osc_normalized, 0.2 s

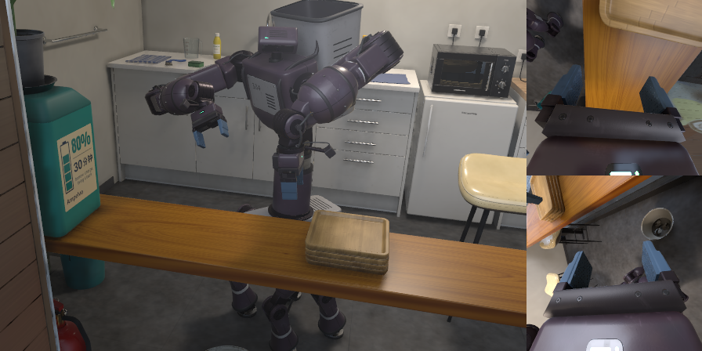R 503 189 1055, 12 71 -69, 62 -60 -51, 80. L 470 593 1032, -8 8 -99, 70 71 0, 92. Camera 1222 1596 1574, -51 -77 -38, -84 53 4

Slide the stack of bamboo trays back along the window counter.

done
